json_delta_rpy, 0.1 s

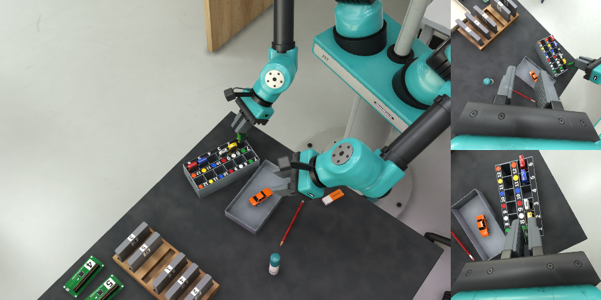R 635 -2 154, 61 -5 -79, -10 -100 -1, 10. L 719 270 317, 49 -54 -68, -67 -74 11, 33. Camera 1121 681 1332, -29 -46 -84, -82 57 -3

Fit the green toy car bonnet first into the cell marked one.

{"right": {"position": {"x": 0.0, "y": -0.2, "z": -8.7}, "grip": 0.00}}
